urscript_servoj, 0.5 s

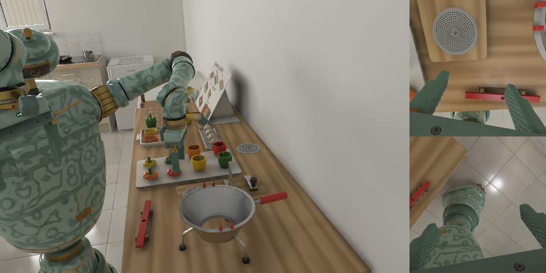R joints 136 51 -86 114 -107 142 -165, 345 -225 1254, 0 0 -100, 0 -100 0, 110. L joints 125 49 -111 124 134 -96 119, 391 200 1054, 0 0 -100, 34 -94 0, 76. Torso joints 329. Base. Camera 880 -531 1521, -43 81 -40, 89 45 -6
servoj([2.3733, 0.8938, -1.4946, 1.9860, -1.8746, 2.4781, -2.8795]) # right
rq_move(0) # right
servoj([2.1808, 0.8599, -1.9455, 2.1693, 2.3420, -1.6772, 2.0824]) # left
rq_move(78) # left
set_torso([0.329])
set_base([0.000, 0.000, 0.0000])

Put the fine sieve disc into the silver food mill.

servoj([2.3737, 0.8947, -1.4957, 1.9864, -1.8753, 2.4786, -2.8808]) # right
servoj([2.0277, 1.0068, -2.0420, 2.2108, 2.0659, -1.5749, 2.1429]) # left
rq_move(90) # left
set_base([0.000, 0.000, -0.0005])
